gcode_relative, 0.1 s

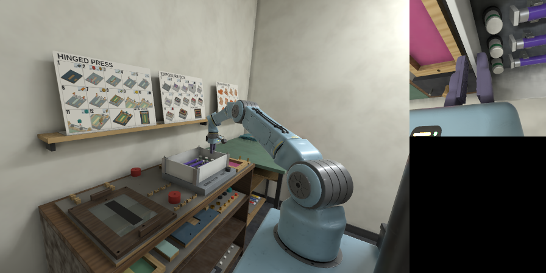R 627 -407 923, 0 0 -100, 1 100 0, 13. Base. Camera 61 528 1254, 54 -81 -21, -82 -57 6

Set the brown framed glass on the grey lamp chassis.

G91 G1 X0.0 Y0.1 Z3.0
